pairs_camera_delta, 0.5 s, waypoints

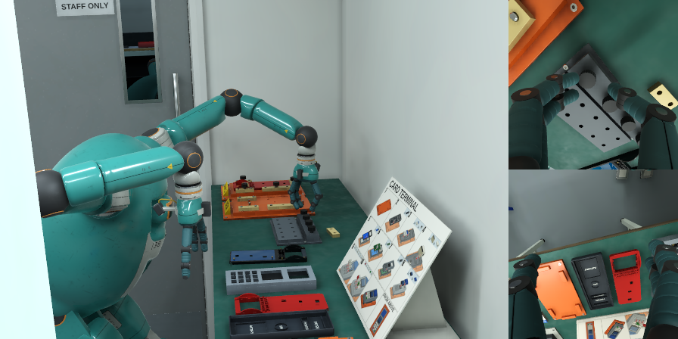R -138 200 1431, 4 96 26, 12 -27 96, 126, tips 0 -75 146, 12 74 147, -12 74 147. L 171 120 2116, 1 96 27, 79 16 -59, 35, tips 0 26 146, 12 -25 147, -12 -25 146. Base. Camera 720, -4 -97 -25

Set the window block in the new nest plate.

R: position x=+0 y=-1 z=+0 rotation rx=-0.7 ry=+0.1 rz=+0.0 | L: position x=+55 y=+20 z=-80 rotation rx=-1.2 ry=-34.7 rz=-8.8 thumb thumb_x=+0 thumb_y=-1 thumb_z=+0 index index_x=+0 index_y=+0 index_z=+0 middle middle_x=+0 middle_y=+1 middle_z=+0 | base forward=+0 left=+0 turn_left=+0.0
